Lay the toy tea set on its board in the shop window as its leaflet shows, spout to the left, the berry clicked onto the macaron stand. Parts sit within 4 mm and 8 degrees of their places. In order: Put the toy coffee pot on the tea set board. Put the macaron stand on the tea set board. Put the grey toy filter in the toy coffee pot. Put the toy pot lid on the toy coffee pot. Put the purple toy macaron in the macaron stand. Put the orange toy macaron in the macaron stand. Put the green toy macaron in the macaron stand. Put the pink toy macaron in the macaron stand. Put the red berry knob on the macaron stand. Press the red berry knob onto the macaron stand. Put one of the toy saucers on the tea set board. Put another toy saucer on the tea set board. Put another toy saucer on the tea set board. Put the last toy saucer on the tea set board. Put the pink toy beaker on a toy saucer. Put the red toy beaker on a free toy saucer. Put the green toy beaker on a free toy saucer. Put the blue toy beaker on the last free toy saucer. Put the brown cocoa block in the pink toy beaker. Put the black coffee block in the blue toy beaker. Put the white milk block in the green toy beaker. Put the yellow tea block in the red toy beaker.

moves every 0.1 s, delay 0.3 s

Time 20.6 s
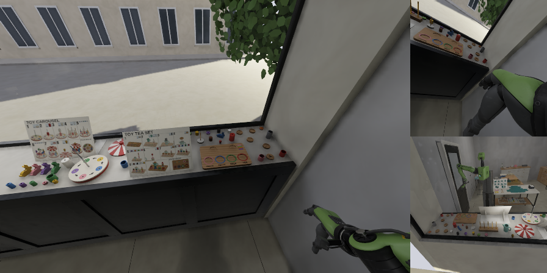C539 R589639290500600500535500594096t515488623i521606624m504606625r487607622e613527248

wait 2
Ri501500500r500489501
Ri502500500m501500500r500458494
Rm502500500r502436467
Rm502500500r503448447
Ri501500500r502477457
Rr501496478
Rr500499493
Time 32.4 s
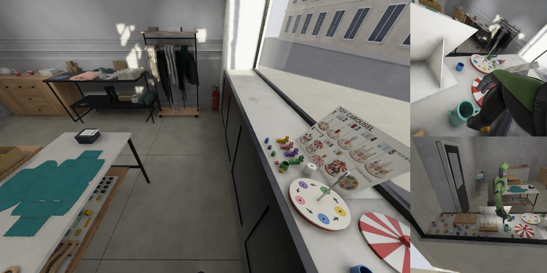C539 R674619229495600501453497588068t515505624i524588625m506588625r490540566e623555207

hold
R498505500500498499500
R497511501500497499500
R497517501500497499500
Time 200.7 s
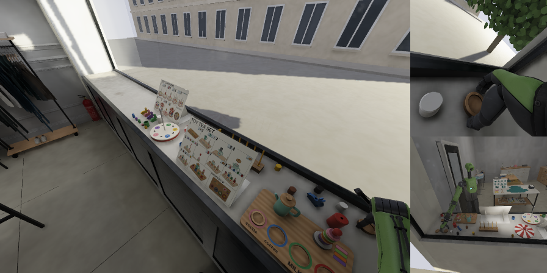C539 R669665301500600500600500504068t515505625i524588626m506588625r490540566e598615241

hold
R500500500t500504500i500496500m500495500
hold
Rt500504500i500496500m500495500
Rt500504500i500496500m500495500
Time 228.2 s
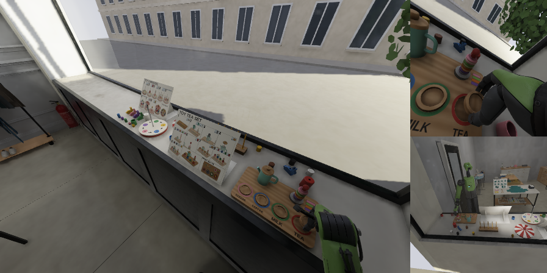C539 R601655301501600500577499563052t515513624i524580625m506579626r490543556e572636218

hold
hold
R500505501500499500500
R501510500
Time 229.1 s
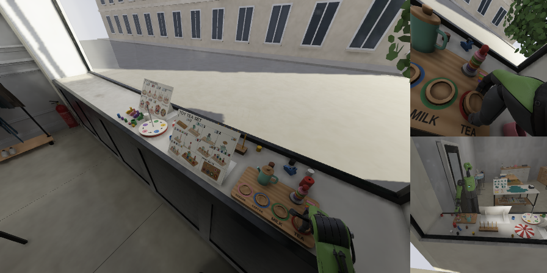C539 R599660302500600500575500567052t515513624i524580625m506579626r490543556e568638217

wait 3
Rt500508499i500496499m500496499
Rt501500500i500499500m500499500
Rt500499500i500502500m500502500
Rt500498500i500503500m500503500
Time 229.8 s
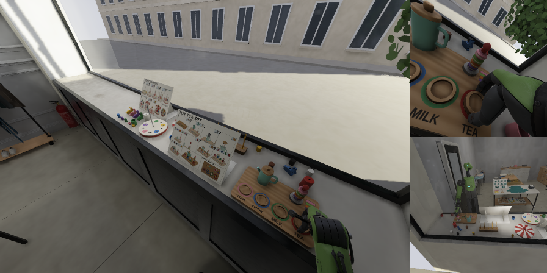C539 R599661302500600500574500567052t515513624i524580625m506579626r490543556e568638216

Rt500497500i500504500m500504500
Rt500495500i500505500m500506500r500499502
Rt500497500r500499505
Rm500503500r500498508
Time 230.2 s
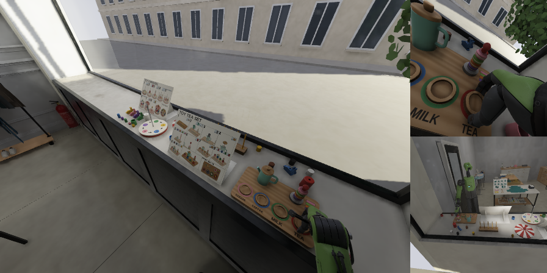C539 R599661302500600500574500567056t516511624i524582625m506581626r490543556e568638216

hold
Rr500499505
hold
hold
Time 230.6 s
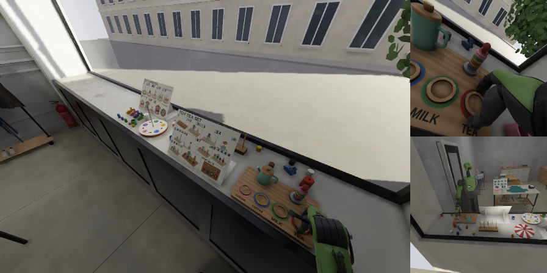C539 R599661302500600500574500567065t515507624i524586625m506587626r490541561e568638216

R502495499500502500500r500500501
R506488497500505500500
R514484495500509500500
R523485491500514500500
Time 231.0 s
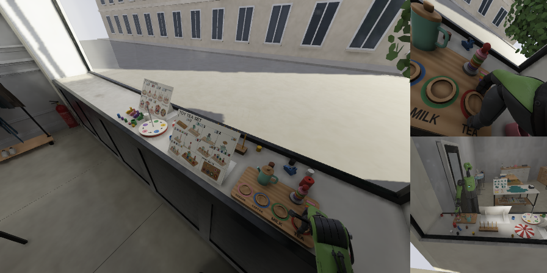C539 R599661302500600500574500567065t515507624i524587625m506587626r490540565e568638216

R530488489500517500500
R532492488500519500500
R531494488500519500500
R531494488500519500500
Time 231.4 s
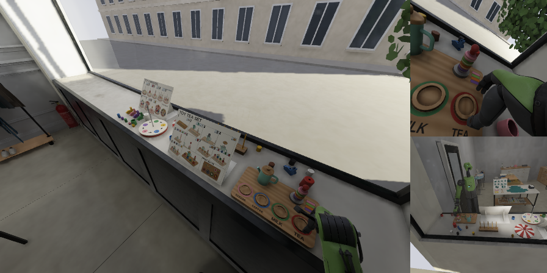C539 R604656300500600500582500557065t515507624i524587625m506587626r490540566e573635217

R530494488499519500500
R529495489499519500500
R528495489500519500500
R528494489500519499500
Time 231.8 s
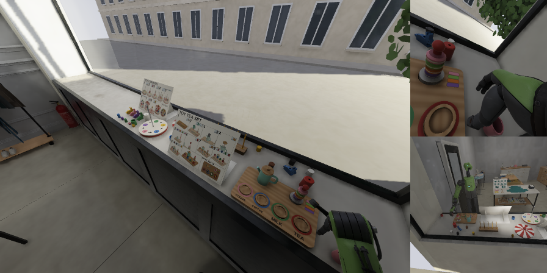C539 R617653295500600501594500533065t515507624i524587625m506587626r490540566e582631217

R527494489500519499500
R527495489500519500500
R525496490500517500500
R522495491500515500500
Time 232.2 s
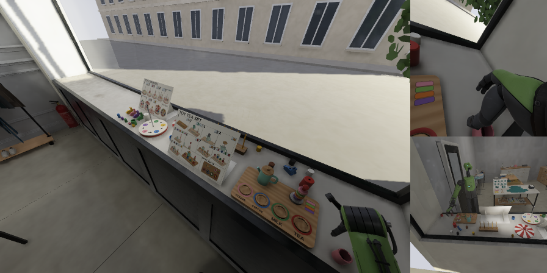C539 R628651290500600500600500506065t515507624i524587625m506587626r490540566e589626219

R515496493500511500500
R507498496
hold
hold
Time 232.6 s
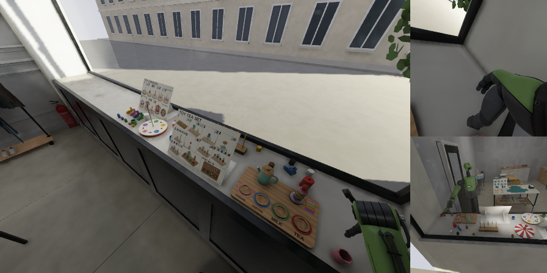C539 R638649287500600500598500481065t515507624i524587625m506587626r490540566e594623222

hold
B496500502
B484500509
B468500518
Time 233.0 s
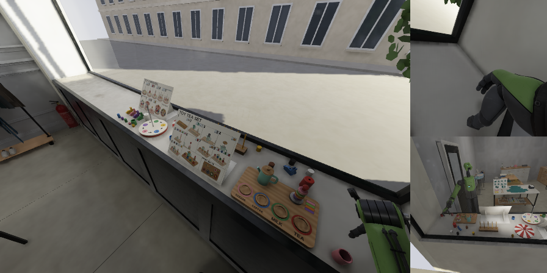C539 R640649286500600500597500477065t515507624i524587625m506587626r490540566e595622223

B454499524
B446499527
R499498498 B444499529
B449499527
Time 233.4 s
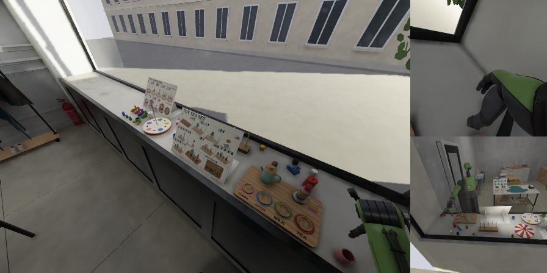C539 R640650285500600500597500477065t515507624i524587625m506587626r490540566e594622221

B459499523
B475500514
R501501502
hold
